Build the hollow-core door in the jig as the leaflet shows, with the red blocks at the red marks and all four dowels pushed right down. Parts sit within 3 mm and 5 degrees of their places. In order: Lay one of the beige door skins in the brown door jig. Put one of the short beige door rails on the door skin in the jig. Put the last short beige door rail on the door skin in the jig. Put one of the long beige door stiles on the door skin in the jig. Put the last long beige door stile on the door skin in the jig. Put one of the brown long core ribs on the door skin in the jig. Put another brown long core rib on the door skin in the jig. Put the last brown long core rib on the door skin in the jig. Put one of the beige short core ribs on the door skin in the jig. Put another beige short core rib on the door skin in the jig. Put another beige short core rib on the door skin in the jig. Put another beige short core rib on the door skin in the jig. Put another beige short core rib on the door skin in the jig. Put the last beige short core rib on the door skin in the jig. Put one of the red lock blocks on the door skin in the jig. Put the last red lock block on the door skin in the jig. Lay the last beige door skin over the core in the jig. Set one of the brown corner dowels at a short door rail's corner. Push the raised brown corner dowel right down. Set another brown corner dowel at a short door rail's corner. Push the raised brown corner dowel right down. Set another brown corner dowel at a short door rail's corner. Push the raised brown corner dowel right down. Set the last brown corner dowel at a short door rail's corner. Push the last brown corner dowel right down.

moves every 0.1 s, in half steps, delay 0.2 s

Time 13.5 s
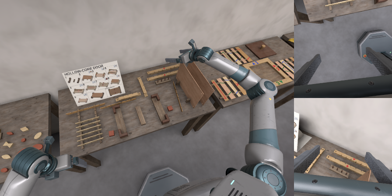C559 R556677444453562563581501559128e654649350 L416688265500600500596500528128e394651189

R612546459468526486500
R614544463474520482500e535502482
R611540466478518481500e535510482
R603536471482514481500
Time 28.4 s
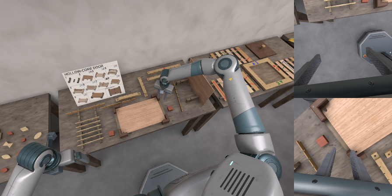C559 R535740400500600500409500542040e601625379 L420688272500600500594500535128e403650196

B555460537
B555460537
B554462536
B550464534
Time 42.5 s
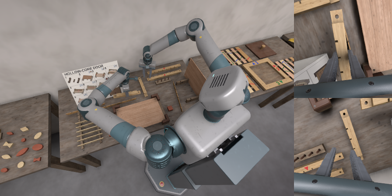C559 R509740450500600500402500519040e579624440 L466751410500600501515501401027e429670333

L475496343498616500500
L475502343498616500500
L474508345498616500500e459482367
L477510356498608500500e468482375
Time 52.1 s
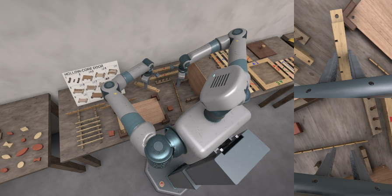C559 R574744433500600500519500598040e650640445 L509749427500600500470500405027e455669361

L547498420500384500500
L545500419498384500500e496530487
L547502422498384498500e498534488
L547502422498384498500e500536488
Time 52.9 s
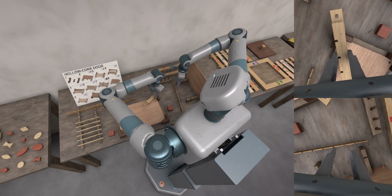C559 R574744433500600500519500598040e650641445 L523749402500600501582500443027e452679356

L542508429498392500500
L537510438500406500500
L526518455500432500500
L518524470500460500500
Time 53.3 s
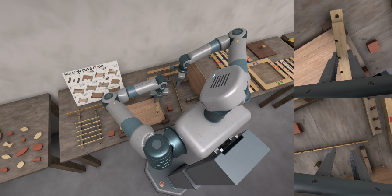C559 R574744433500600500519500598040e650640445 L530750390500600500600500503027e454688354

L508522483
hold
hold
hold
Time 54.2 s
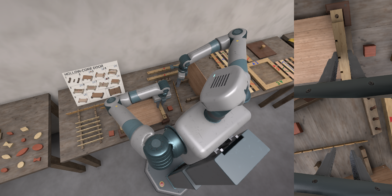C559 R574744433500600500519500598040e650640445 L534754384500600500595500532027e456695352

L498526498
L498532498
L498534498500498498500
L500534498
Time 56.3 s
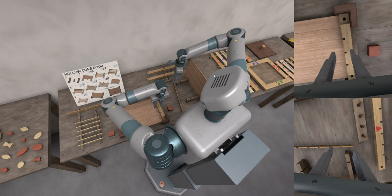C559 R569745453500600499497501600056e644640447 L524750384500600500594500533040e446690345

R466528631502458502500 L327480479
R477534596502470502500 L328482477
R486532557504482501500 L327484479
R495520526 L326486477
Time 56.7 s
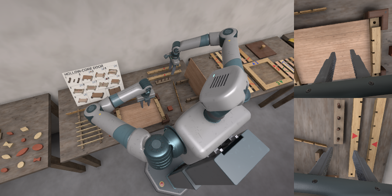C559 R563748476500600499473501596056e634644449 L498746381501600500594499533040e429683327

R497508510504496501500 L326488477
R500502500502498500500 L326490477
R500500498 L326492477
L325492479
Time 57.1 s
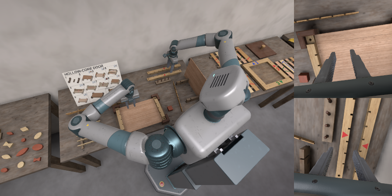C559 R562752481500600500467500594056e632646449 L470744378501600500594499533040e418677307

L325494479e476468422
L325496479e482470437
L325498479e487474450
L325500479e491482460
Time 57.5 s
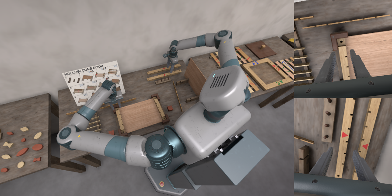C559 R562752481500600500467500594056e632646449 L446744376501600500594499533040e415673296

L327500479e494486471
L330500477e496490483
L347500480e499492496
L375498483e499494506
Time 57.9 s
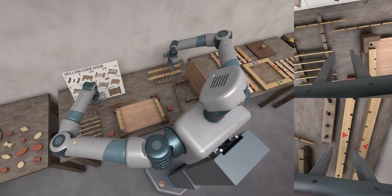C559 R562752481500600500467500594056e632646449 L418744373501600500594499533040e413669288

L415498489
L454498494
hold
hold
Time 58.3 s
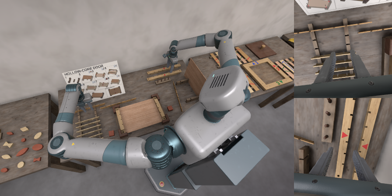C559 R562752481500600500467500594056e632646449 L396744370501600500594499533040e412668287

hold
hold
hold
hold
R502498500 L504498503
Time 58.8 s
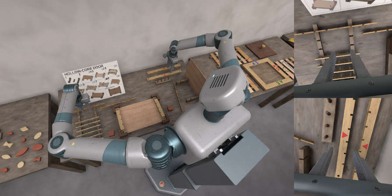C559 R562752481500600500467500594056e632646449 L394744370500600500594500533040e412668287

hold
hold
R502498498
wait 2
R504532499
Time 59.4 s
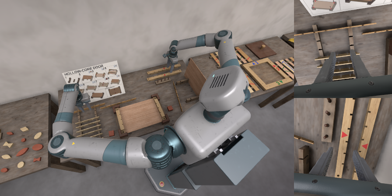C559 R562752481500600500467500594056e632646449 L394744371500600500594500533040e412668287

R504564501
R506590501 L502498498
R504592501e469550502
R502574500500500500500e469544502
R500550498e476530501
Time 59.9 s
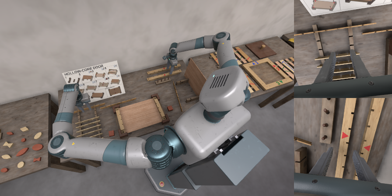C559 R562759481500600500467500594056e631651450 L394744371500600500594500533040e412668287

R502526498
hold
hold
R500500498500500500460
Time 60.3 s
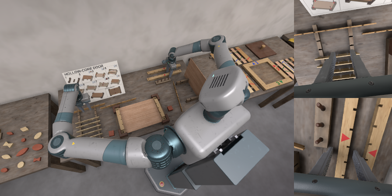C559 R562770482500600500467500594056e628656450 L394744371500600500594500533040e412668287

R500498498500500500460
R500498498500500500460
R502498498500500500490
R502498498500500500490
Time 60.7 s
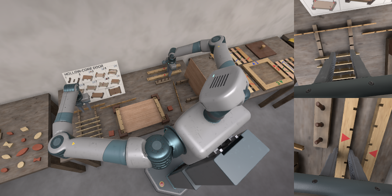C559 R562770482500600500467500594028e627657450 L394744371500600500594500533040e412668287

R502498498500500500490
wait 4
R502464498
R501428496
R496392487e522442501
R490382470e518436498
R475406428e506444499
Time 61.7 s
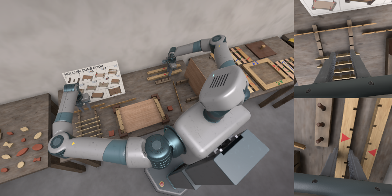C559 R562767482500600500467500594028e629655450 L394744371500600500594500533040e412668287

R461438388e494458499
R451466356e478470501
R445480341e461478503
R443486335e445488505
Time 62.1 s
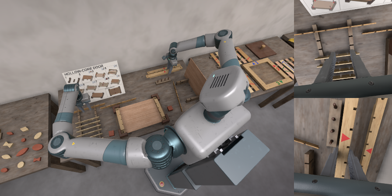C559 R558751470500600500467500594028e631644449 L394744371500600500594500533040e412668287

R442490333e433490503
R442490333e421494504
R442494333e411496502
R444492333
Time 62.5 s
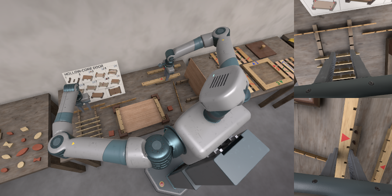C559 R550749448501600501467500594028e625641450 L394744371500600500594500533040e412668287

R444496333
R444498333
R442500333e365520480
R444502333e357522471
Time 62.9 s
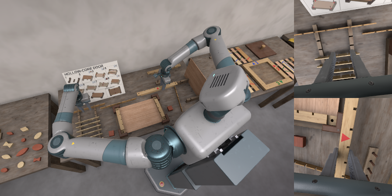C559 R539748419500600501467500594028e605642450 L394744371500600500594500533040e412668287

R442502333e348524459
R444504333e345526449
R444506333
R443506335500500502500
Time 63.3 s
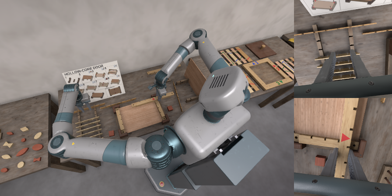C559 R530748396501600500467500594028e587644446 L394744371500600500594500533040e412668287

R445506337
R448506346
R454510363
R467518399
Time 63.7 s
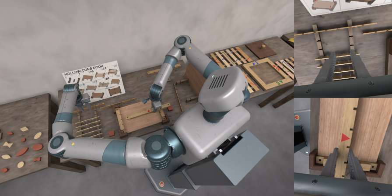C559 R520750370501600501467499594028e562649436 L394744371500600500594500533040e412668287

R480526437
R492522471
hold
R503504496
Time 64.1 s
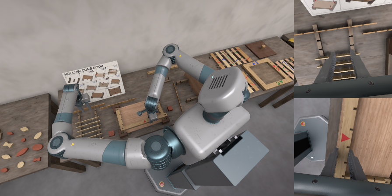C559 R513753352500600501467499594028e546656423 L394744370500600500594500533040e412668287

hold
hold
R502498498
hold
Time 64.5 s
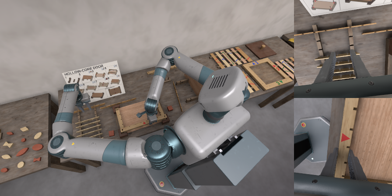C559 R513754351500600500467500594028e545657423 L394744371500600500594500533040e412668287

R504500499
R504502499
R504508497
R504516499
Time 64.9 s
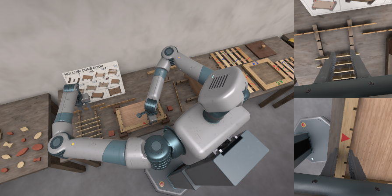C559 R513754351500600500467500594028e545657423 L394744371500600500594500533040e412668287

R504526499
R502532500
R504538499
R502538498e499522496
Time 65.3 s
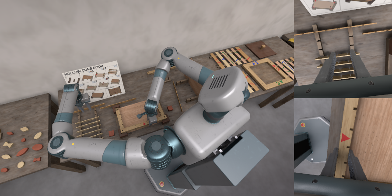C559 R513757351500600500467500595028e545659423 L394744370500600500594500533040e412668287

R502528498e499516496
hold
R502506498500500500500
hold
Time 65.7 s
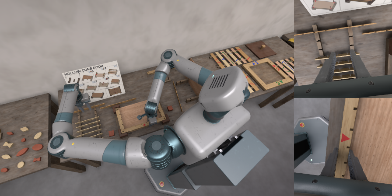C559 R513763351501600500467500595028e545663422 L394744371500600500594500533040e412668287

R502500498
hold
R502500498498500502512
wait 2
R504498501500500502500
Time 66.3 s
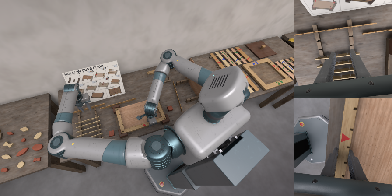C559 R513763351501600500467500595040e545663422 L394744371500600500594500533040e412668287

R504492501
R504466501
R503434506500500500517
R512418534
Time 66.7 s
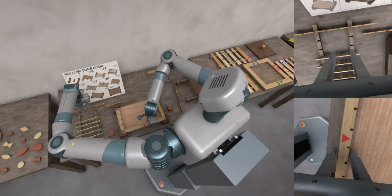C559 R513763351500600500467500595040e545663422 L394744371500600500594500533040e412668287

R523420568
R538442608500500500500
R548464636
R552480652e636454585
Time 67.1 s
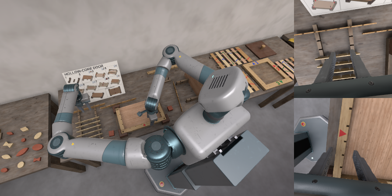C559 R515751357500600500467500594057e552653429 L394744370500600500594500533040e412668287

R554488657
R553490658
R553490658
R553492660
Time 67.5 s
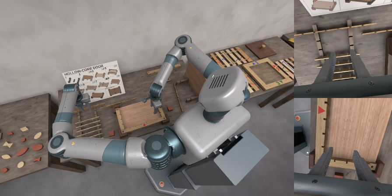C559 R523748380500600499467501594057e575646442 L394744371500600500594500533040e412668287

R555492661e638476537
R555494661e630478527
R555494659e622480520
R553496660
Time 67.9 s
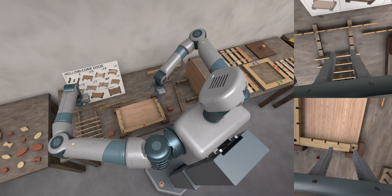C559 R531747406500600499467501594057e598642449 L394744371500600500594500533040e412668287

R553498660502500500500
R553500660
R553500660
R555502659e567504499
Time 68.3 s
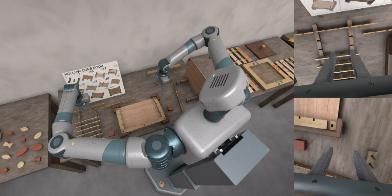C559 R539747431500600499467501594057e615641450 L394744370500600500594500533040e412668287

R555502659
R553504658
R553502660 L502496498
R553504660
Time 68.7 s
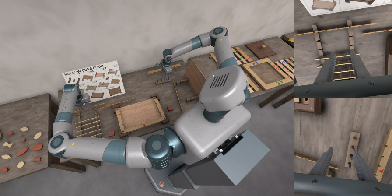C559 R548747456500600499467501594057e625642450 L394744371500600500594500533040e412668287

R553506658e498524502
R552506656
R549506648
R539516616
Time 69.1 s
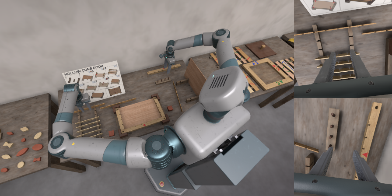C559 R556748482500600499467501594057e627646450 L394744371500600500594500533040e412668287

R528524580
R515522542
hold
hold
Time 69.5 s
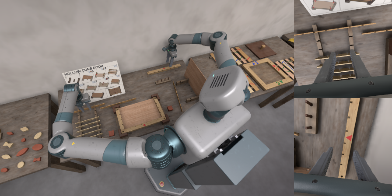C559 R562751500500600499467501594057e624651450 L394744371500600500594500533040e412668287

hold
hold
R502532500
R502564502e470542500
